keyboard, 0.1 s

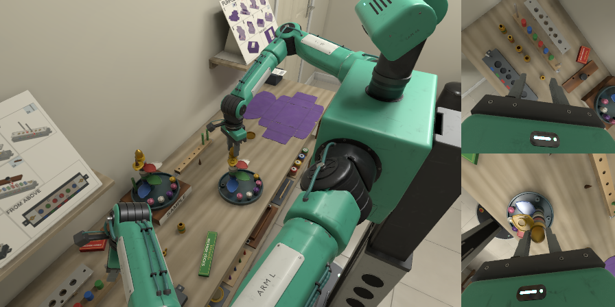R 9 772 862, 0 100 -1, -56 0 83, 33. L -307 720 354, -42 90 -8, -19 -1 98, 51. Base. Camera 975, 0 67 74, 100 0 0

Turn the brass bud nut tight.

R> x5
